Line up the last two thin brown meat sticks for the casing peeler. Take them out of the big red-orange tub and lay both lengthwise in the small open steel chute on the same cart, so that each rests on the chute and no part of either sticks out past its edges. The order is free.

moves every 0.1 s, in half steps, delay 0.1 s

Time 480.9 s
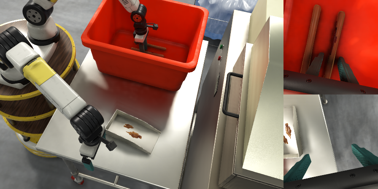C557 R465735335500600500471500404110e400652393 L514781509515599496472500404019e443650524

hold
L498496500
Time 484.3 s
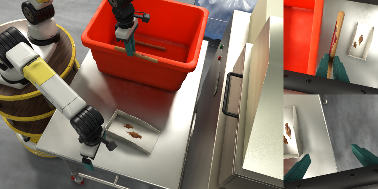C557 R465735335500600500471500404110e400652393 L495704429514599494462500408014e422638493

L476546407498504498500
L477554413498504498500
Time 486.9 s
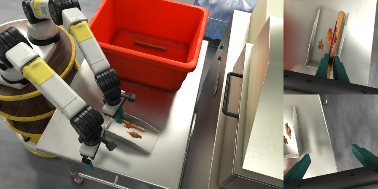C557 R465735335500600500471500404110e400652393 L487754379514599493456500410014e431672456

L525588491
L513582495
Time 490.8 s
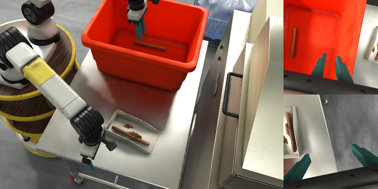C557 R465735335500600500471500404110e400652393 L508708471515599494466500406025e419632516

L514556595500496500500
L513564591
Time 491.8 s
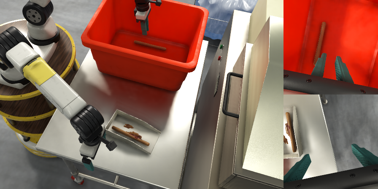C557 R465735335500600500471500404110e400652393 L515749515514599495471499404025e430639529

L505568544
L503550532
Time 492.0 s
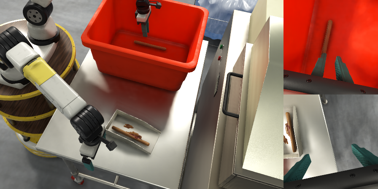C557 R465735335500600500471500404110e400652393 L516758520514599495471499404025e434642531

L500530520
hold
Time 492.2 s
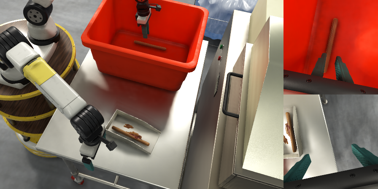C557 R465735335500600500471500404110e400652393 L516763523514599495471499404025e435643532

hold
hold
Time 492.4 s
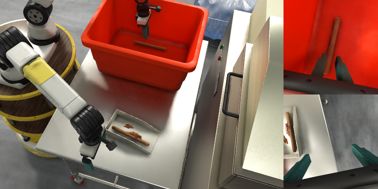C557 R465734335500600500471500404110e400652393 L516764524514599495471499404025e435643532

hold
hold
L498500498
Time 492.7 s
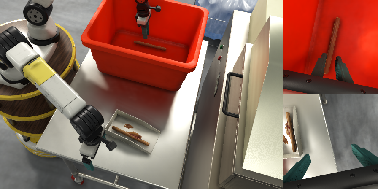C557 R465734335500600500471500404110e400652393 L516763524514599495471500404025e435643532

hold
hold
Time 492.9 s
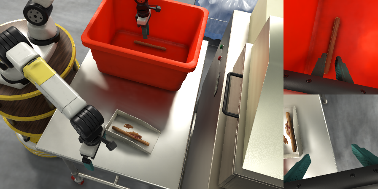C557 R465735335500600500471500404110e400652393 L516764523514599495471500404025e435643532

hold
L500516500500498498515
L504534499
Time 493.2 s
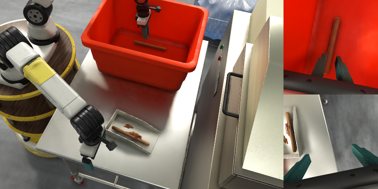C557 R465734335500600500471500404110e400652393 L516765523515599495472500404025e436644532

L506548499
L506554501
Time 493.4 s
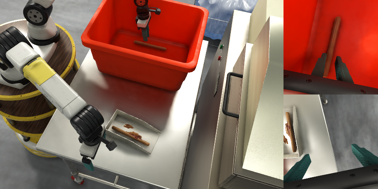C557 R465735335500600500471500404110e400652393 L517770523515599495472500404040e439646532

L504548501
L502538500
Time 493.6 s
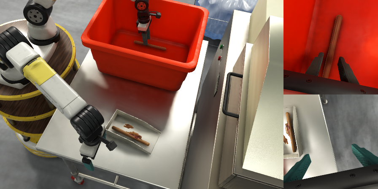C557 R465735335500600500471500404110e400652393 L518776523515599495472500404040e442649531

L500528500
L500518500
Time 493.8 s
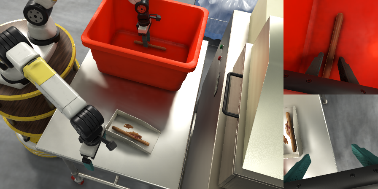C557 R465735335500600500471500404110e400652393 L518779523515599495472500404040e444651531

L498510500
L498502500
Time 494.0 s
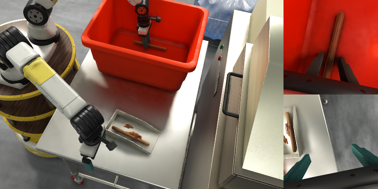C557 R465735335500600500471500404110e400652393 L518781523515599495472500404040e444652531

hold
hold
L498498500500500500472
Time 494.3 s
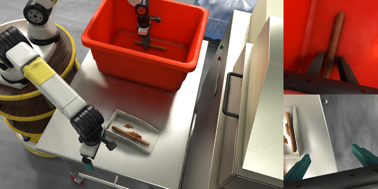C557 R465734335500600500471500404110e400652393 L518781523515599495472500404040e444652531

hold
hold
hold
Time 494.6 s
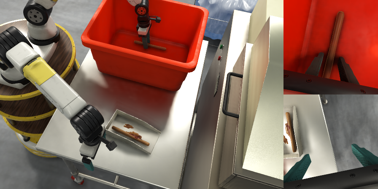C557 R465735335500600500471500404110e400652393 L518781523515599495472500404021e444652531

hold
hold
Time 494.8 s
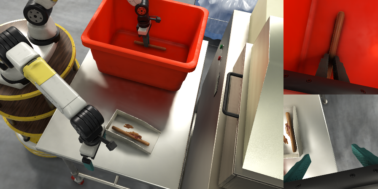C557 R465735335500600500471500404110e400652393 L518781523515599495472500404014e444652531

L498490502
L497474503
L496452501
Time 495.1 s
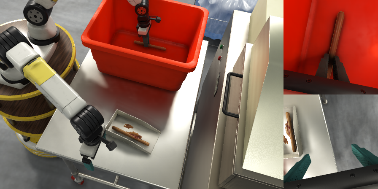C557 R465735335500600500471500404110e400652393 L518779523515599495472500404014e443650531

L496434501
L494432501
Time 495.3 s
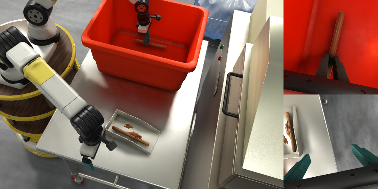C557 R465735335500600500471500404110e400652393 L518771523515599495472500404014e440647531

L495444503
L496464501
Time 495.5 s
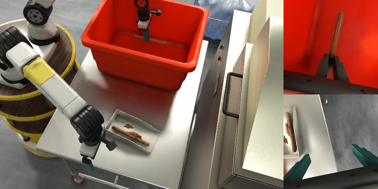C557 R465734335500600500471500404110e400652393 L517765523515599495472500404014e436644532

L498484500
hold
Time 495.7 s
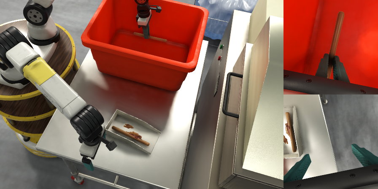C557 R465734335500600500471500404110e400652393 L517763523515599495472500404014e436644532

hold
hold
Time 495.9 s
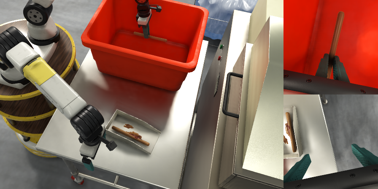C557 R465735335500600500471500404110e400652393 L517763523515599495472500404014e436644532

hold
L496476489
L493452475
L489428457
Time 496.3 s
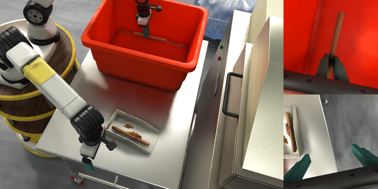C557 R465735335500600500471500404110e400652393 L517760521515599495472500404014e433641530

L484414446502500500500
L483410438
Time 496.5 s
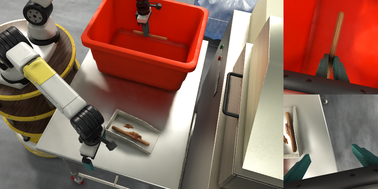C557 R465734335500600500471500404110e400652393 L516752516515599495472500404014e428638528

L482412434500502500500
L483416430500504500500
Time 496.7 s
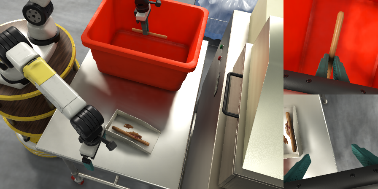C557 R465735335500600500471500404110e400652393 L514739507516599496471501404014e424635526

L482418426500504500500
L480422423498504500500
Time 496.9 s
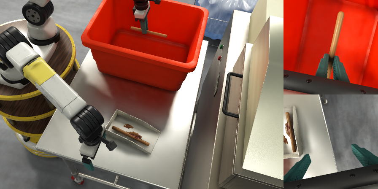C557 R465735335500600500471500404110e400652393 L512733501516599496470501405014e421633523

L479426421498504500500
L479432419500504500500
